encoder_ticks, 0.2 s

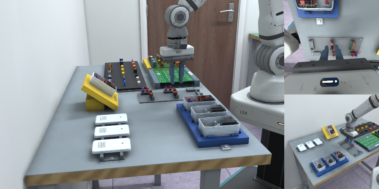R joints 31 7 126 0 48 -90, 389 -197 894, 0 0 -100, 86 -51 0, 21. Torso joints 377. Camera 1133 454 1200, -62 -70 -34, -74 67 -3
2400,2127,3477,2048,2590,1022,21,377

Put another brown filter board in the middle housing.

2420,2132,3482,2048,2580,1058,21,377
